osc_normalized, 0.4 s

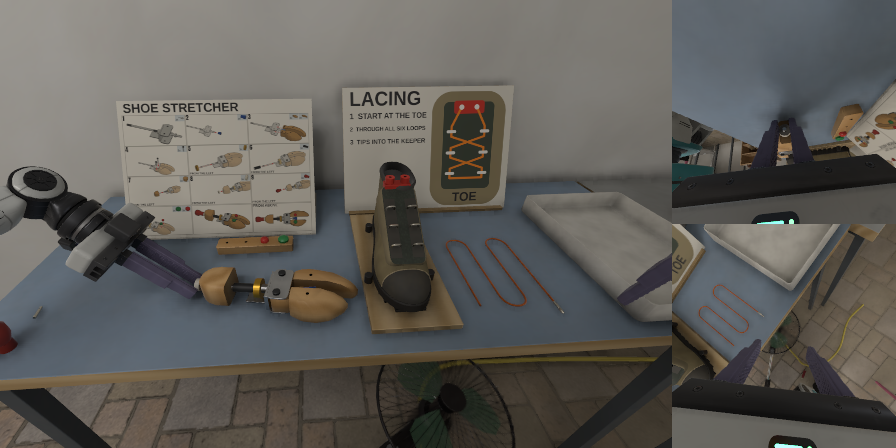R 387 -352 145, 33 -11 -94, -78 -59 -20, 84. L 514 293 24, 1 -71 -70, 100 1 0, 19. Base. Head 4 36. Camera 158 7 427, 81 6 -58, 8 -100 0

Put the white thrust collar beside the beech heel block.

[0.000, 0.000, 0.000, 0.000, 0.000, 0.000, -0.31, -0.001, -0.048, 0.000, 0.000, 0.000, 0.000, 0.99, 0.000, 0.000, 0.000, 0.000, 0.000]
